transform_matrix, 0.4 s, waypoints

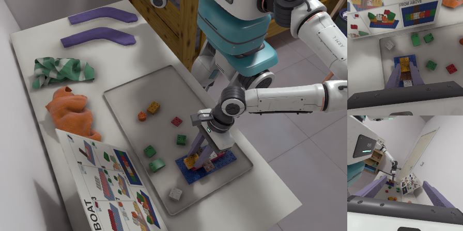R 347 -195 396, 21 97 -7, 91 -17 38, 128. L 435 390 67, 36 0 -93, -1 -100 -1, 30. Base. Camera 668 667 814, -28 -50 -82, -88 48 0
right matrix: -0.354 0.911 0.212 0.347 0.143 -0.171 0.975 -0.195 0.924 0.376 -0.070 0.396; gripper: 0.128
left matrix: 0.934 -0.013 0.356 0.435 -0.014 -1.000 0.000 0.390 0.356 -0.005 -0.934 0.067; gripper: 0.030
base: 0.000 0.000 0.000

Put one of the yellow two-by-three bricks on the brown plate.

left matrix: 0.934 -0.006 0.357 0.434 -0.007 -1.000 0.002 0.390 0.357 -0.004 -0.934 0.055; gripper: 0.000
